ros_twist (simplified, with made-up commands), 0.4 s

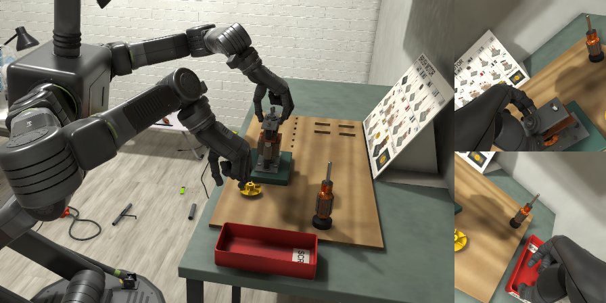R 457 -279 135, 0 0 -100, 98 -19 0, 17, tips 15 24 124, 15 69 125, 7 43 74, -10 40 66, -21 39 60. L 564 7 165, 4 -1 -100, -98 19 -4, 36, tips 15 -19 125, 24 -70 125, 7 -70 126, -10 -40 66, -21 -39 59. Base. Camera 452 -1085 601, 0 90 -44, 100 1 2

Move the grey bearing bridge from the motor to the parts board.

right_twist: {linear: {x: 0.000, y: 0.000, z: 0.000}, angular: {x: 0.00, y: 0.00, z: 0.00}}
right_gripper: {position: 0.017}
right_thumb: {thumb_x: 0.000, thumb_y: 0.000, thumb_z: 0.000}
right_index: {index_x: 0.000, index_y: 0.000, index_z: 0.000}
right_middle: {middle_x: 0.000, middle_y: 0.000, middle_z: 0.000}
right_ring: {ring_x: 0.000, ring_y: 0.000, ring_z: 0.000}
right_little: {little_x: 0.000, little_y: 0.000, little_z: 0.000}
left_twist: {linear: {x: 0.000, y: 0.000, z: 0.000}, angular: {x: 0.00, y: 0.00, z: 0.00}}
left_gripper: {position: 0.018}
left_thumb: {thumb_x: 0.005, thumb_y: -0.065, thumb_z: -0.018}
left_index: {index_x: -0.004, index_y: 0.019, index_z: -0.007}
left_middle: {middle_x: -0.002, middle_y: 0.031, middle_z: -0.013}
left_ring: {ring_x: 0.000, ring_y: 0.000, ring_z: -0.007}
left_little: {little_x: 0.002, little_y: 0.002, little_z: -0.006}
cmd_vel: {linear: {x: 0.000, y: 0.000}, angular: {z: 0.000}}
